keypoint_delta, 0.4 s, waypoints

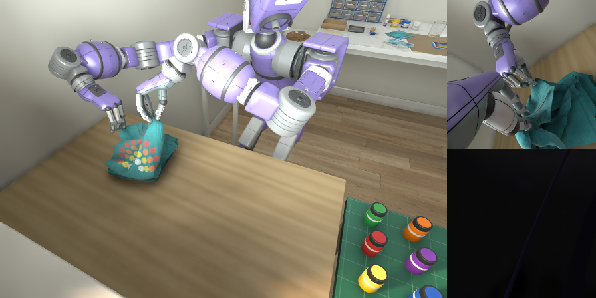R -331 472 630, 11 99 -11, 88 -14 -45, 0, tips 13 46 124, 23 56 127, 3 44 123, -13 46 122. L -207 419 600, -11 96 -25, 99 10 -6, 0, tips 16 -36 125, 22 -50 126, 9 -51 127, -13 -47 122. Base. Camera 1404, 0 67 74, 100 1 0

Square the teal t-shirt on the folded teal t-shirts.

R491494510487500503489502506t506532483i496474488m501496498 L505508513499500498499499498t504461481i496522488m497514492r500500500 B500500500
